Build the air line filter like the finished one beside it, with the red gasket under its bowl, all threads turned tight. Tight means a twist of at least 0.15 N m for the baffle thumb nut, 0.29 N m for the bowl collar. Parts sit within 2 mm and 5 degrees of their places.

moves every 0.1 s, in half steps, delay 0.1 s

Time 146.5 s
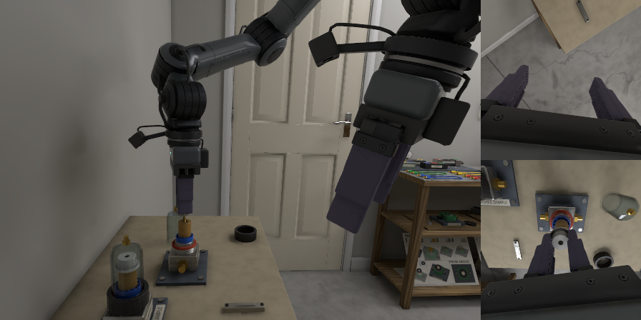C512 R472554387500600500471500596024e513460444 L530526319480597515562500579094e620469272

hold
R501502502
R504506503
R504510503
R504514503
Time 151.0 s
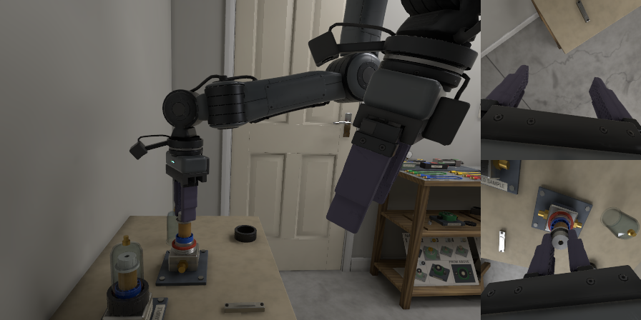C512 R473558387499600500452500588024e558485406 L530526319480597515562500579094e620469272

R501504502499532498500
hold
R501504502500504500500
hold
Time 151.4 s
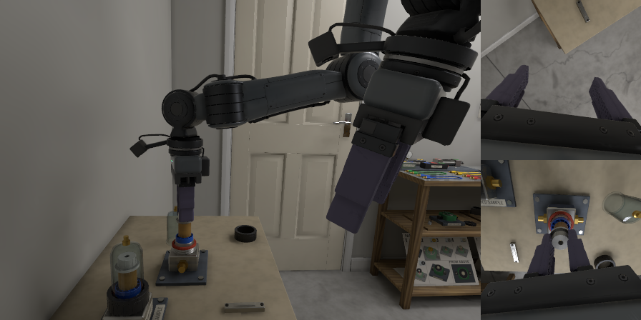C512 R473558387500600500470500596024e558484404 L530526319480597515562500579094e620469272

hold
R501504502500500500514
hold
hold
R500502500
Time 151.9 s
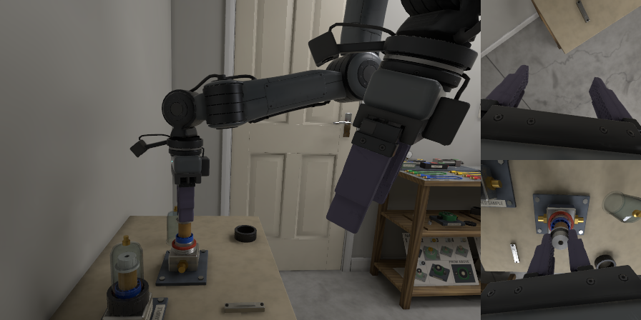C512 R473559387500600500471500596031e558484404 L530526319480597515562500579094e620469272

R499500498500496500500
R498498501500478500500
R498498501500456500500
R500500500500430500500
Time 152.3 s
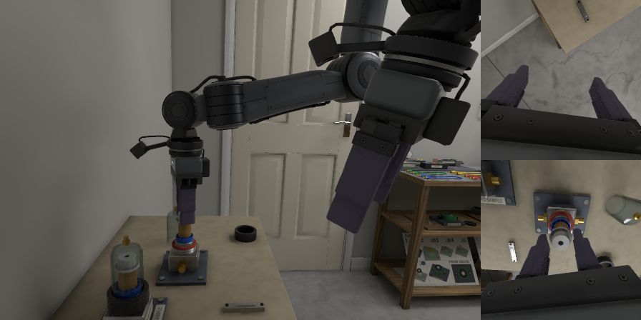C512 R473559387500600500464500593038e558485404 L530526319480597515562500579094e620469272

R499500498500408500500
R500498500500400500500
R498498501498400501500
R498500501498400501500
